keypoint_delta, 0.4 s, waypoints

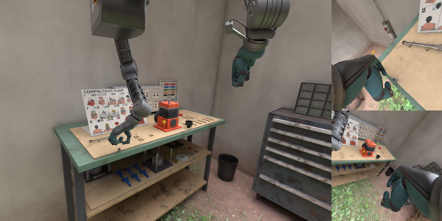R 237 43 540, 0 100 0, 19 0 98, 7, tips 17 31 106, 18 62 107, 7 44 74, -10 40 66. L -207 382 750, 0 100 0, 94 0 35, 10, tips 18 -29 106, 18 -65 108, 7 -44 74, -10 -40 66. Base. Camera 425, 2 24 97, 100 -6 0

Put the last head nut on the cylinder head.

R500500500501500504499500496t500500500i500500500m500500499r500500500 L492536512504501505497501498t500500500i500500500m500500499r500500500 B500500500
